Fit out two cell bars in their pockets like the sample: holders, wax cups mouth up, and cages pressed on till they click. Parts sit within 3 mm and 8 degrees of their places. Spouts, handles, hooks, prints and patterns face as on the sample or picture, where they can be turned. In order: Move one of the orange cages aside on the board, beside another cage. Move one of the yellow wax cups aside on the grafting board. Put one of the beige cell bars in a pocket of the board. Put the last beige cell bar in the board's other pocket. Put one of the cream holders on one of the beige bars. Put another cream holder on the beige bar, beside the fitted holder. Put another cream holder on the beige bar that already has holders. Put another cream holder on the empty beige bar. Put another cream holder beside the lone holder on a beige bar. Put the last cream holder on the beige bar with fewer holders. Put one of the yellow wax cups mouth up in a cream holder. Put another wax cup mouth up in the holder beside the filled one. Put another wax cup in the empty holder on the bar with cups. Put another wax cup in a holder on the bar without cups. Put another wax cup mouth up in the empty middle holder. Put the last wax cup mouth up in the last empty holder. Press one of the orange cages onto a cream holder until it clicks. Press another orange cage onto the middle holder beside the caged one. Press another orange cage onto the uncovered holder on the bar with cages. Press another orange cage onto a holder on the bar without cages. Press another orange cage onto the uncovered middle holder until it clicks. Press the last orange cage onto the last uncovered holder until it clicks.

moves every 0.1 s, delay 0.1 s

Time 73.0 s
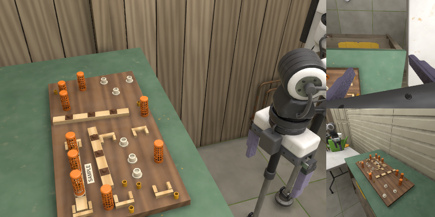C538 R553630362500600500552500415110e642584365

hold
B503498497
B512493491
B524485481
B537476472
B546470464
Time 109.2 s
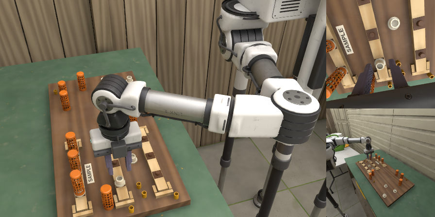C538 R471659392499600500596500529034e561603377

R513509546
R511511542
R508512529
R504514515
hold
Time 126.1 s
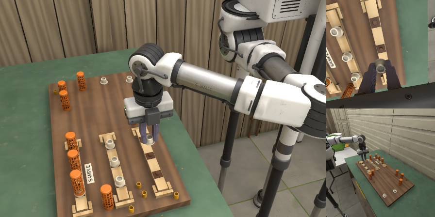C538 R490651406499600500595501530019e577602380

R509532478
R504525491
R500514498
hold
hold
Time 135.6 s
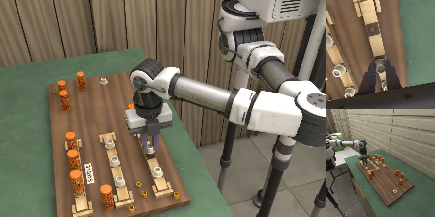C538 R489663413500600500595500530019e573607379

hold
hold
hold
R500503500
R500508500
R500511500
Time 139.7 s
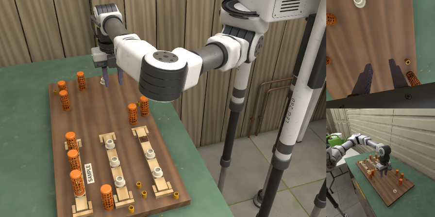C538 R457654482500600500596500530034e496593400

R475504552
R477512548
R480520542
R487524527
R494521513
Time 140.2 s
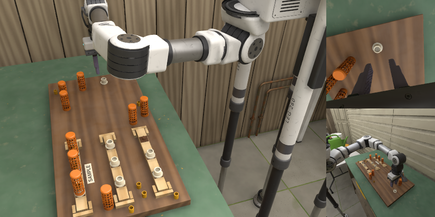C538 R445659507500600500596500530034e477595422

R498513503
hold
hold
hold
hold
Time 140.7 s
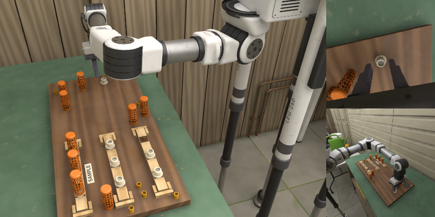C538 R443665510500600500596500530034e475598425

R500506499
R500512499
R500516499
R500514499500499500480
R500510500
hold
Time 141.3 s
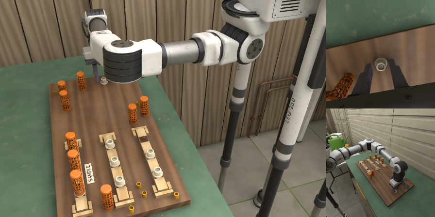C538 R443670510500600500595500530034e474601425

R500501500
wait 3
R500500500500500500493
R500500500500500500504
hold
hold
R501491500
R501481500
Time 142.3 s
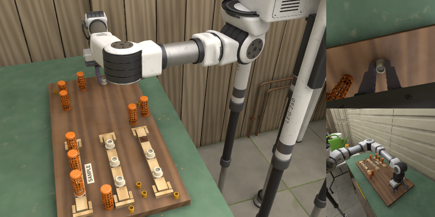C538 R443671510500600500595500530019e474601425

R502465497e504486496
R504456492
R511459478
R519471463
R524485452
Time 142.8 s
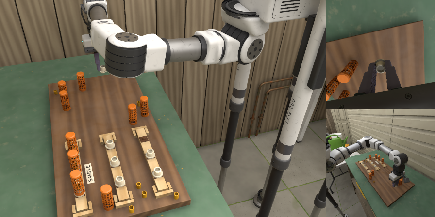C538 R445655506499600500595501530019e478594421

R526494449
R526499449
R527501448
R527500448
R527500448
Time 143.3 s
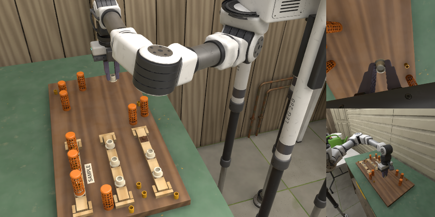C538 R458651481499600501595501530019e497592399

R526500448
R526500448e558508471
R526500448e560511475
R526500448499501499500
R526501449
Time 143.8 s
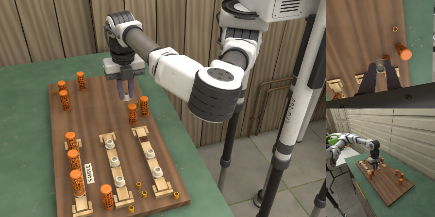C538 R471651455499600501595501530019e527595382

R526504450
R523516457
R518528465
R510531480
R504525491
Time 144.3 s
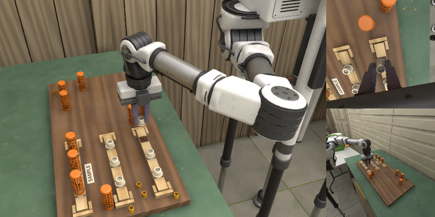C538 R483658430500600500595500530019e558604377

R501514498
R500506500
hold
hold
hold
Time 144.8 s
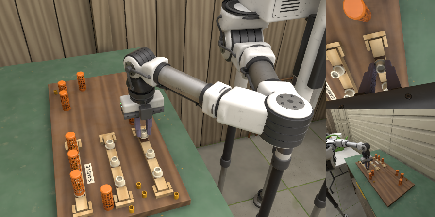C538 R484663430500600500596500530019e558606377

R500503500
R500507500
R500511500
R500512500
R500512499
R500513499
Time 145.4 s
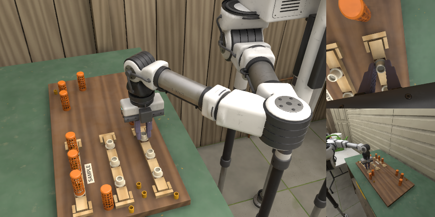C538 R484667430499600500596501530019e558607377

R500512499
hold
hold
R500506500
R500502500500499500515
R500501500
